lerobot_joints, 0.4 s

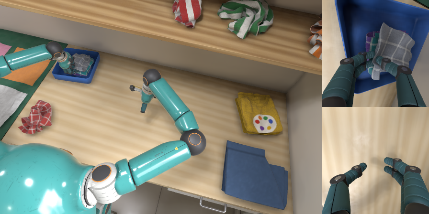R joints 98 80 -57 106 101 -89 47, 509 -243 916, 3 15 -99, 100 5 4, 40, tips 0 -29 146, 12 28 147, -12 28 147. L joints 105 60 -75 77 77 -72 -130, 688 239 837, 34 4 -94, 93 9 34, 1, tips 0 9 143, 12 -8 145, -12 -9 145. Torso joints 380. Base. Camera -57 -412 1842, 53 8 -84, 24 -97 6
{"right_j1.pos": 98.5, "right_j2.pos": 79.6, "right_j3.pos": -57.4, "right_j4.pos": 105.6, "right_j5.pos": 101.0, "right_j6.pos": -89.2, "right_j7.pos": 47.4, "right_grip.pos": 32, "right_thumb_x.pos": 0.0, "right_thumb_y.pos": -29.0, "right_thumb_z.pos": 145.7, "right_index_x.pos": 11.5, "right_index_y.pos": 27.8, "right_index_z.pos": 146.6, "right_middle_x.pos": -11.5, "right_middle_y.pos": 27.9, "right_middle_z.pos": 147.0, "left_j1.pos": 104.6, "left_j2.pos": 59.8, "left_j3.pos": -75.1, "left_j4.pos": 77.4, "left_j5.pos": 76.8, "left_j6.pos": -71.9, "left_j7.pos": -130.2, "left_grip.pos": 1, "left_thumb_x.pos": 0.0, "left_thumb_y.pos": 9.2, "left_thumb_z.pos": 143.5, "left_index_x.pos": 11.5, "left_index_y.pos": -8.3, "left_index_z.pos": 144.7, "left_middle_x.pos": -11.5, "left_middle_y.pos": -9.4, "left_middle_z.pos": 145.1, "t1.pos": 380.0, "forward.pos": 0.0, "left.pos": 0.0, "turn_left.pos": 0.0}

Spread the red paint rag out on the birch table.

{"right_j1.pos": 98.5, "right_j2.pos": 79.6, "right_j3.pos": -57.4, "right_j4.pos": 105.6, "right_j5.pos": 101.0, "right_j6.pos": -89.2, "right_j7.pos": 47.4, "right_grip.pos": 31, "right_thumb_x.pos": 0.0, "right_thumb_y.pos": -29.2, "right_thumb_z.pos": 145.7, "right_index_x.pos": 11.5, "right_index_y.pos": 28.0, "right_index_z.pos": 146.6, "right_middle_x.pos": -11.5, "right_middle_y.pos": 28.0, "right_middle_z.pos": 147.0, "left_j1.pos": 105.6, "left_j2.pos": 59.3, "left_j3.pos": -74.4, "left_j4.pos": 75.5, "left_j5.pos": 79.3, "left_j6.pos": -74.4, "left_j7.pos": -132.2, "left_grip.pos": 17, "left_thumb_x.pos": 0.0, "left_thumb_y.pos": 20.1, "left_thumb_z.pos": 145.9, "left_index_x.pos": 11.5, "left_index_y.pos": -18.7, "left_index_z.pos": 146.3, "left_middle_x.pos": -11.5, "left_middle_y.pos": -19.1, "left_middle_z.pos": 146.4, "t1.pos": 380.0, "forward.pos": -0.1, "left.pos": 0.0, "turn_left.pos": 0.0}
